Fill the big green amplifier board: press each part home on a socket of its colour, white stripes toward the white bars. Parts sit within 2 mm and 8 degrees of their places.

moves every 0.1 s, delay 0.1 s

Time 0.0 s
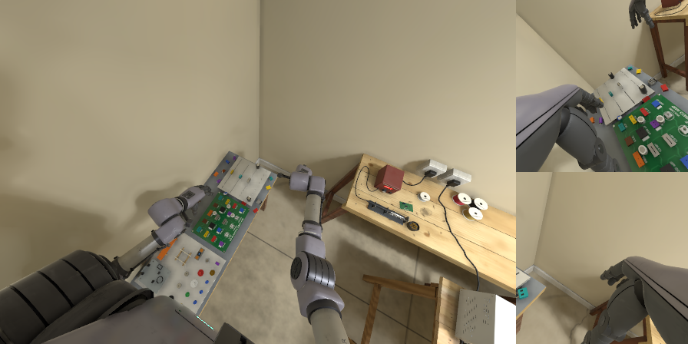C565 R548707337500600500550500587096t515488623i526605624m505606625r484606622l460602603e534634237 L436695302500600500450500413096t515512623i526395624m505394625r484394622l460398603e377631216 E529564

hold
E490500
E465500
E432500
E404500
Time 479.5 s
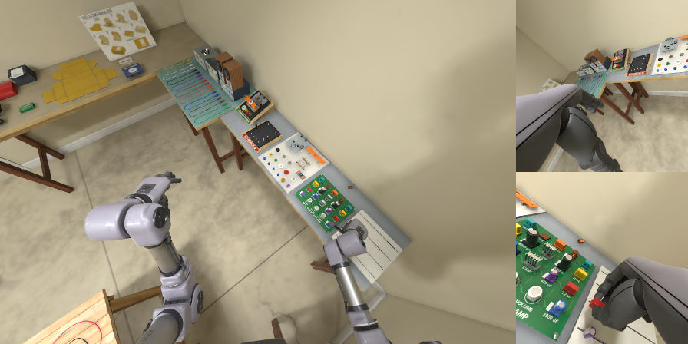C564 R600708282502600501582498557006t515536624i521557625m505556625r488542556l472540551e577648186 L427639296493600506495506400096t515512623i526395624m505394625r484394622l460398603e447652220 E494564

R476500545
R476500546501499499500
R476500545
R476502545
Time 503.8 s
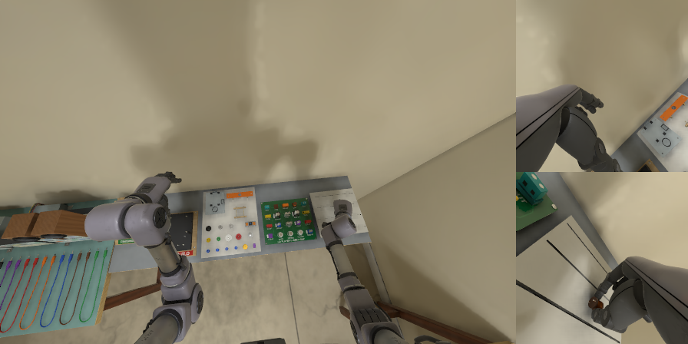C564 R608723302543590499508498600006t514532624i522561626m505544563r488543556l472539551e578650204 L429637297493600506493505400096t515512623i526395624m505394625r484394622l460398603e448650221 E494564

Rt500499500i500501500
Rt500497500i500503500
Rt501493500i501506500m500499503r500499503l500499502
Rt501495500m500500506r500499505l500499504
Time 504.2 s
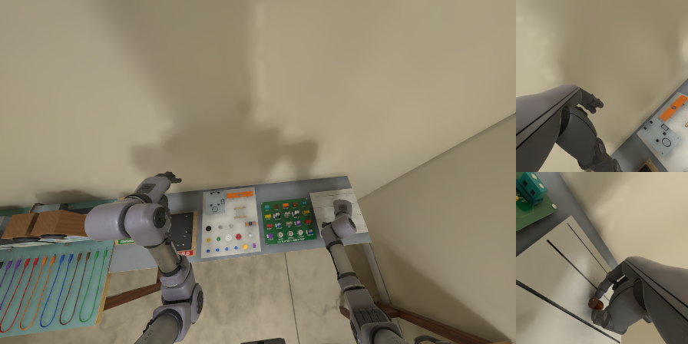C564 R608723302543590499508498600011t514528624i522564625m505544564r488543556l473539551e578650204 L429637297493600506493505400096t515512623i526395624m505394625r484394622l460398603e448650221 E494564

Rm500499507r500499505l500499506
R500499500m500500506r500499505l500499505
R500494500500500501500m500500505r500499504l500500504
R501489500500501503500r500498504
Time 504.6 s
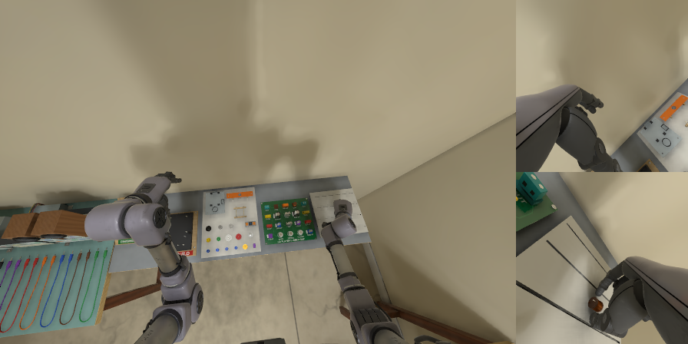C564 R608723302543590499508498600015t515526624i522568626m505543572r488542562l473537557e578650204 L429637297493600506493505400096t515512623i526395624m505394625r484394622l460398603e448650221 E494564

R502490500500501507500
R503493500500500511500r500499502l500500501
R504495499499500515500
R504497499499501517500
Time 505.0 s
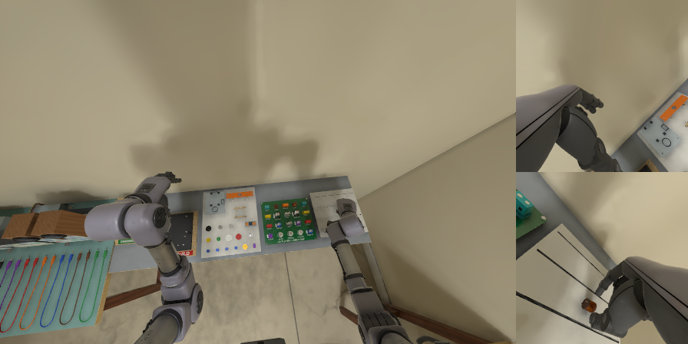C564 R609719302531595498509499600015t515525624i522568626m505544574r489540566l473538559e582648202 L429637297493600506493505400096t515512623i526395624m505394625r484394622l460398603e448650221 E494564

R503497499499501517500
R503498499499501517500
R504499499500501518500
R504499499500501518500
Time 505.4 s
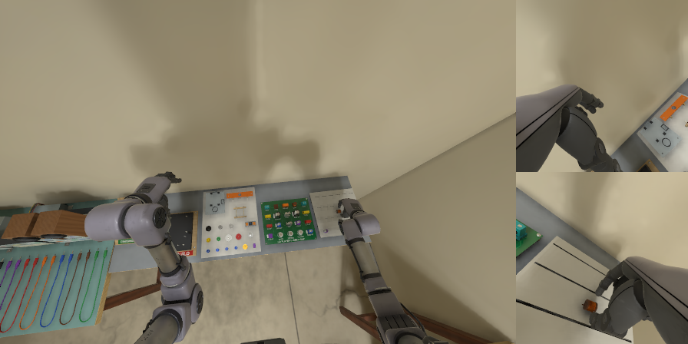C564 R609718301501600498511502599015t515525624i522568626m505544574r489540566l473538559e596643202 L429637297493600506493505400096t515512623i526395624m505394625r484394622l460398603e448650221 E494564

R504500498499501518500
R504500499499501518500
R504500499499501518500
R504500499499501517500
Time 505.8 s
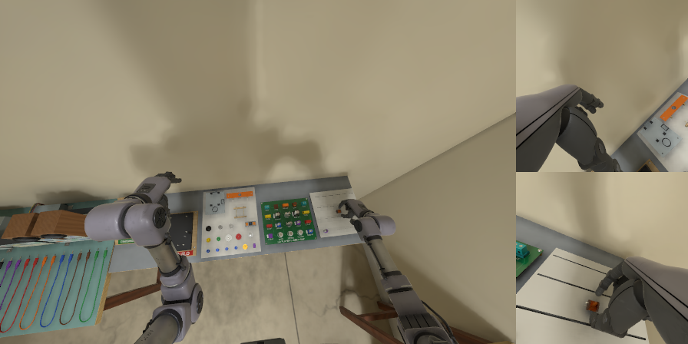C564 R610718301478597497511506599015t515525624i522568626m505544574r489540566l473538559e604639204 L429637297493600506493505400096t515512623i526395624m505394625r484394622l460398603e448650221 E494564

R504501498499501517500
R503501498499501518500
R503501499499501518500
R503501500500501517500
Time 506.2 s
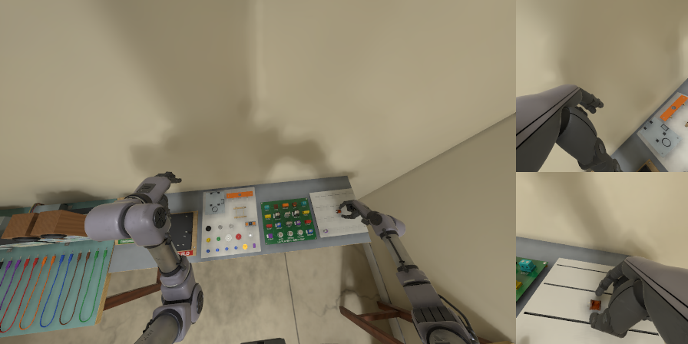C564 R611718300450587496510510599015t515525624i522568626m505544574r489540566l473538559e613633210 L429637297493600506493505400096t515512623i526395624m505394625r484394622l460398603e448650221 E494564

R502501500500501515500
R501501500500500512500
R500501500500500507500
hold
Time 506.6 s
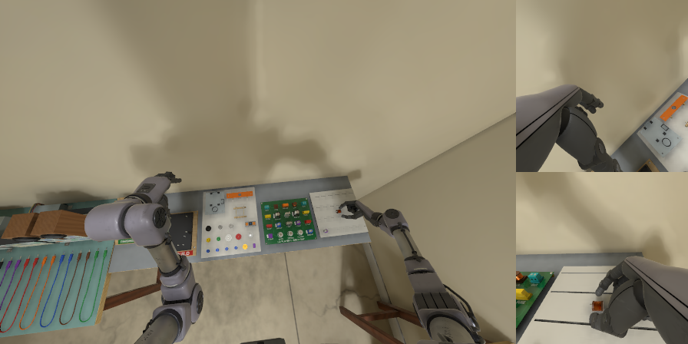C564 R611718300436577497509511599015t515525624i522568626m505544574r489540566l473538559e614632216 L429637297493600506493505400096t515512623i526395624m505394625r484394622l460398603e448650221 E494564

hold
R500500500
R500500501
R501501504499497500500
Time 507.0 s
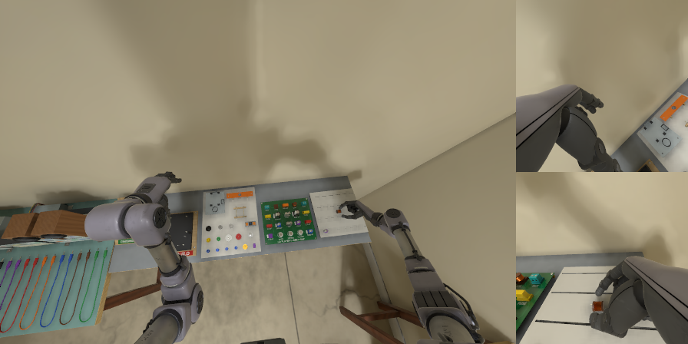C564 R611718300436577497509511599015t515525624i522568626m505544574r489540566l473538559e614632217 L429637297493600506493505400096t515512623i526395624m505394625r484394622l460398603e448650221 E494564

R500503507499494500500
R500507507500495500500
R500512502
R500513500
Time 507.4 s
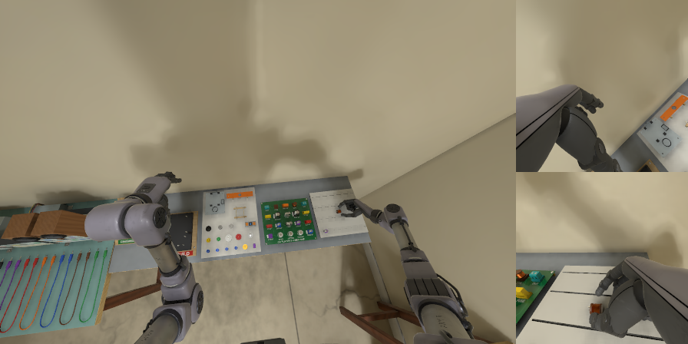C564 R611722302436576493503512599015t515525624i522568626m505544574r489540566l473538559e611633226 L429637297493600506493505400096t515512623i526395624m505394625r484394622l460398603e448650221 E494564

R500511500
hold
R500501500
hold
